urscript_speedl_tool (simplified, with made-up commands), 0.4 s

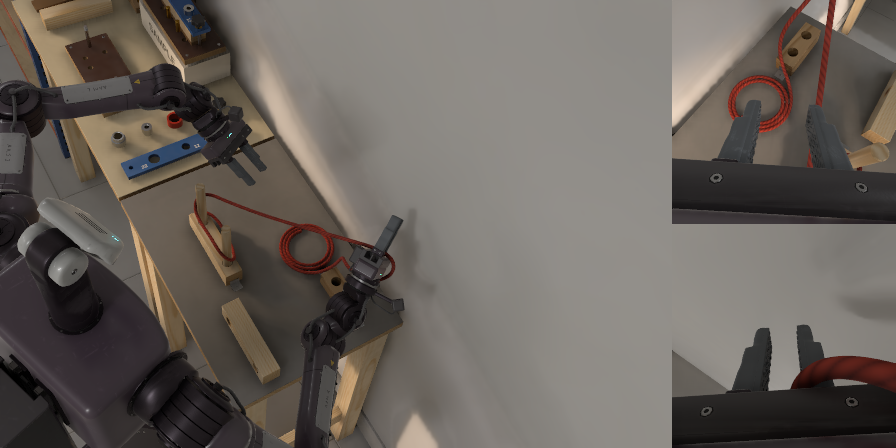R 245 1299 855, 42 -59 69, 30 81 50, 20. L -47 1394 1029, 66 66 -36, -48 0 -88, 36. Base. Camera 1663, 8 84 54, 100 -10 0

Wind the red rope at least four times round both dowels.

right: speedl(in_tool([0.120, -0.021, -0.047, -0.01, 0.06, -0.05]), a=5)
right: rq_move(208)
left: speedl(in_tool([0.194, 0.066, 0.134, -0.07, 0.02, 0.07]), a=5)
left: rq_move(171)
set_base([0.000, 0.000, 0.000])
